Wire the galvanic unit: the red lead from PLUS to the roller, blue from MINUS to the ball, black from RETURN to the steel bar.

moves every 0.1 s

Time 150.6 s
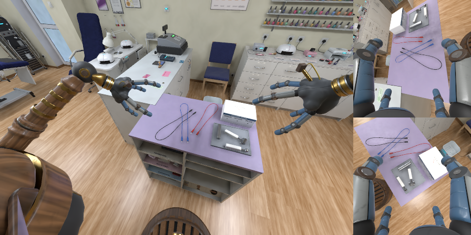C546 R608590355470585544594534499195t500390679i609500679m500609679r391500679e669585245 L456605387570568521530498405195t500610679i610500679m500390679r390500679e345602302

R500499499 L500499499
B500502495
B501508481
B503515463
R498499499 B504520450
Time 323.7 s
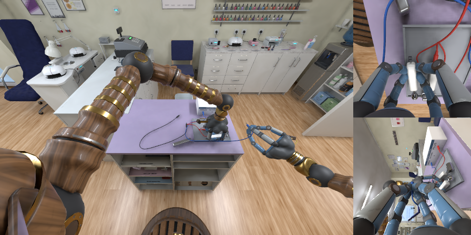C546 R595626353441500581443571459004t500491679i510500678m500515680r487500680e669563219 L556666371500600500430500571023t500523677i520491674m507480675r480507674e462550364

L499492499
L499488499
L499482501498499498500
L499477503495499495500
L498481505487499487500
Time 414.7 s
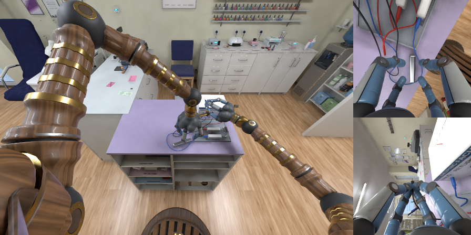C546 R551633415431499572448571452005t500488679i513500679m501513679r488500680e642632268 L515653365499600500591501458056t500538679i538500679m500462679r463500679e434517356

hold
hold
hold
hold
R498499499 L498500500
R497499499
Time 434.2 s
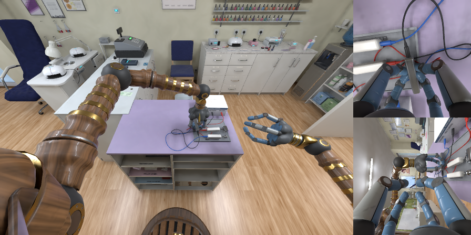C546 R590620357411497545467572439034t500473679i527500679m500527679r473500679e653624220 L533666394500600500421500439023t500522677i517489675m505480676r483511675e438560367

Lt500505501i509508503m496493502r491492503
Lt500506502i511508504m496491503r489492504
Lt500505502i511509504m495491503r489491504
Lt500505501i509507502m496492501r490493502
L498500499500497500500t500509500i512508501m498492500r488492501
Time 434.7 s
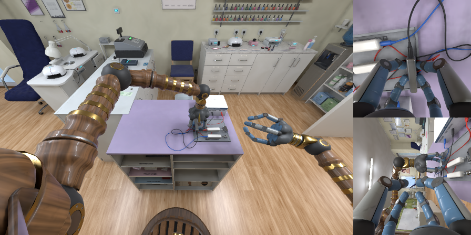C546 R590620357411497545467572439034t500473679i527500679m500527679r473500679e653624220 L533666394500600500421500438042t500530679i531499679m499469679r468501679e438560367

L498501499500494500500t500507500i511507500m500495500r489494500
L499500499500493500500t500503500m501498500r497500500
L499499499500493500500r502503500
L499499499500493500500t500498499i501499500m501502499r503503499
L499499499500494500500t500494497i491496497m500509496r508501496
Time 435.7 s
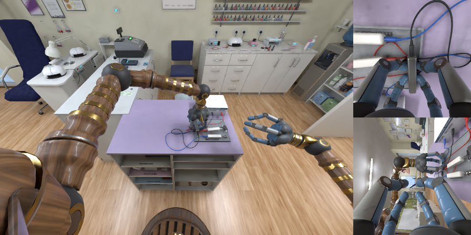C546 R590620357411497545467572439034t500473679i527500679m500527679r473500679e653624220 L533667394499600499431499427033t500528676i527498675m502475676r472502676e438561367

Lt500501500i501502501m498499500r499498500
Lt500506502i507502503m498493502r494498502
Lt500510502i511502503m498488503r490499503
Lt500509502i510501503m498488503r490499503
Lr494500502
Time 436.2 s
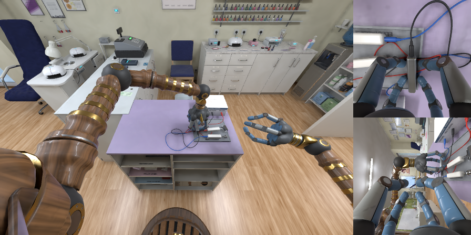C546 R590620357411497545467572439034t500473679i527500679m500527679r473500679e653624220 L533666394499600499431499427055t500537678i537500678m500463679r463500678e438561367

Lm500497501
L499498499
L499497499
L499494499
L499489499
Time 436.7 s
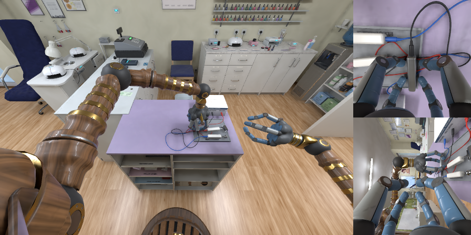C546 R590620357411497545467572439034t500473679i527500679m500527679r473500679e653624220 L533665394499600500431499427057t500538679i538500679m500461679r461500679e437560367

L499482500e501488499
L498476500
L499471500
L499471501
L499478501
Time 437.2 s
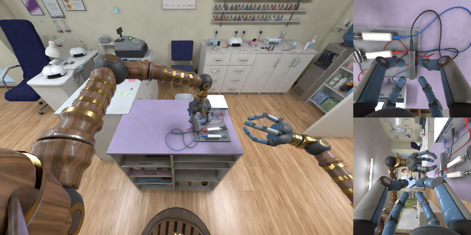C546 R590620357411497545467572439034t500473679i527500679m500527679r473500679e653624220 L533651394500600500431500427058t500539679i538500679m500461679r461500679e436553367

L498487500
L498495499
L499498499
hold
hold
L503500498e507499500
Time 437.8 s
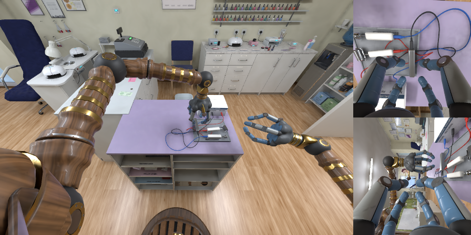C546 R590620357411497545467572439034t500473679i527500679m500527679r473500679e653624220 L533649394499600499431499427058t500539679i538500679m500461679r461500679e436551366

L510500496500499500500
L523501494501497500500
L536503491501496499500
L545505488500495499500e544511499
L547509488500494500500e549510496
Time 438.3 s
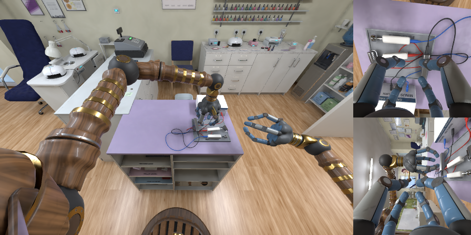C546 R591620357411497545467572439034t500473679i527500679m500527679r473500679e653624220 L546650391500600500435500424058t500539679i538500679m500461679r461500679e450554366

L542515489501495500500e544515495
R498498499 L532521491501496499500e534517495
L518522495
L506521498
L500517498
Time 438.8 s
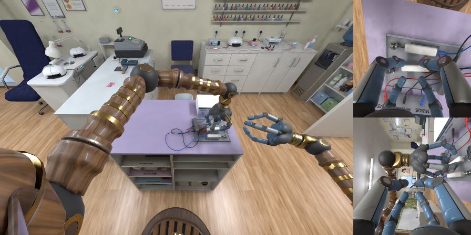C546 R590619357411497545467572439034t500473679i527500679m500527679r473500679e653624221 L563661387499600499441499419058t500539679i538500679m500461679r461500679e465561364

L499512499
L499507499
L499503499
hold
hold
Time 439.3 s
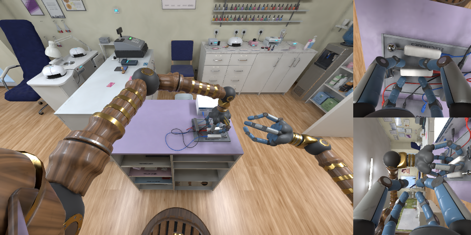C546 R590619357411497545467572439034t500473679i527500679m500527679r473500679e653624220 L564666387500600500441500420058t500539679i538500679m500461679r461500679e466564364

Lt500497500i497500500m500504500r503500500
L499499499t500495500i495500500m500506500r506500500
Lt500495500i494500500m500506500
Lt500495500i494500500m500507499r506500500
Lt500495500i494500500m500506499r506500500
Lt500495500i494500500m500506500r506500500
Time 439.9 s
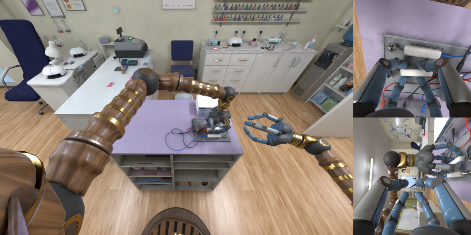C546 R590619357411497545467572439034t500473679i527500679m500527679r473500679e653624220 L564666387500600500441500420042t500531679i531500679m500470679r469500679e466564364

Lt500495500i494500500m500505500r506500500
Lt500498500i499500499m500501500r501500499
Lt500494497i489500495m500510495r511500495
Lt500487493i480499489m501519489r520501489
Lt500483490i473499485m501526485r527501485
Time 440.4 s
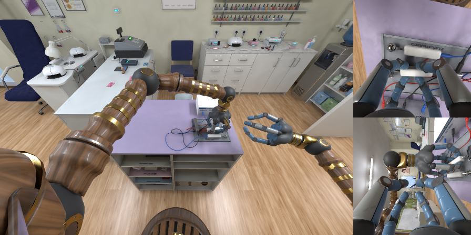C546 R590619357411497545467572439034t500473679i527500679m500527679r473500679e653624220 L564666387500600500441500420033t500527678i526502678m499474678r474498678e466564364

Li476497487r524503486
Li479495488m505520489r520507489
Lt500485492i479493489m509516492r516511492
Lm510516492r516512492
Li479492488r516513491
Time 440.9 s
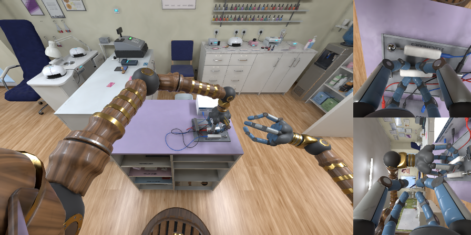C546 R590619357411497545467572439034t500473679i527500679m500527679r473500679e653624220 L564666387500600500441500420027t500526677i524504677m495479676r479494676e466564364

Lm511516491r516514491
hold
L498497499t500484491i478491488m512516491r516516491
L498495499500502500500
L498495500500504500500i478489487m513516491r516518491
L498496500500506500500
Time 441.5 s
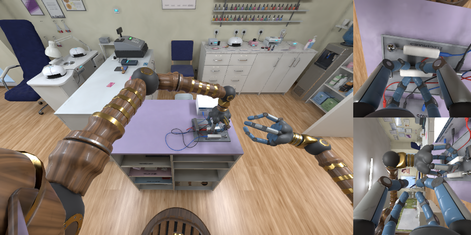C546 R590619357411497545467572439034t500473679i527500679m500527679r473500679e653624220 L563665387500600500439500421027t500526677i524503677m495479676r479495676e466563364

L498497500500509500500i477489487m515515491r516518491
L498497499500511500500e502499499
L497498500501512500500i477488486m516515491
L497499500501512500500
L497501500500511500500t499484491i477487486m517515491r515518491
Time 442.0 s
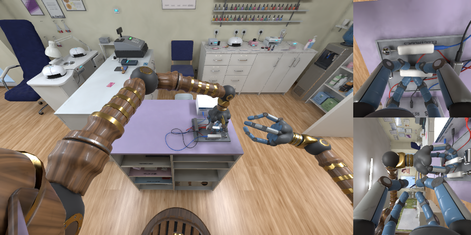C546 R590619357411497545467572439034t500473679i527500679m500527679r473500679e653624220 L563664388500600500423500436027t500526677i524503677m495479676r479495676e465563365

L497501500500510500500
L498502500500507500500t499484491i478486487m518516491
L498502499500504500500
L498502499500502500500
Lt499487493i482494490m509513492r512510493
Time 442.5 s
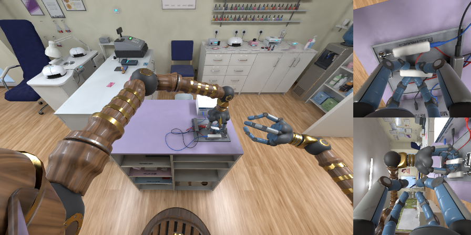C546 R590619357411497545467572439034t500473679i527500679m500527679r473500679e653624220 L562666388500600500416500445028t500526677i524503677m496479676r479495676e464565365

Lt500496498i494496497m504504498r504504498
L499499499t500501500i501500500m500499500r499500500
Lt500501500r499501500
Lt500502500i502499500m501498500r498501500
Lt500502500i502499500m501498500r498502500
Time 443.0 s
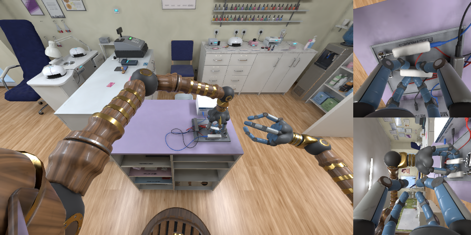C546 R590619357411497545467572439034t500473679i527500679m500527679r473500679e653624220 L562666388500600500416500445032t500528678i526504678m494477676r477493676e464565365

Lt500506500i507498500m502492501r492503501
Lt500511501i512497501m504486502r486505502
Lt500508501i510497501m504488502r485505502
Li506498501r492503502
Lm502497501
